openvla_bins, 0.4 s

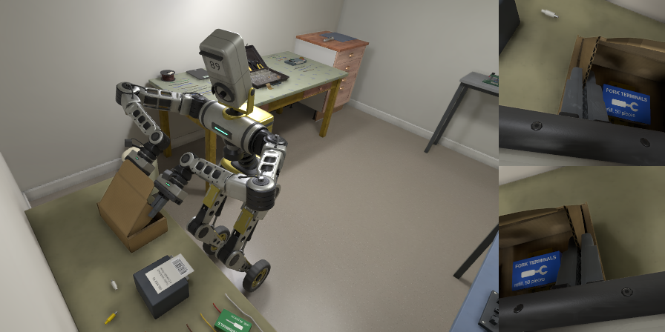R -460 66 1064, -61 78 -14, -70 -45 55, 2. L -322 154 967, -60 79 -15, -75 -47 47, 2. Base. Camera 843, 8 -80 -60

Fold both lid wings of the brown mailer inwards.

128 128 128 128 128 129 51 128 128 128 128 128 128 0 128 128 128
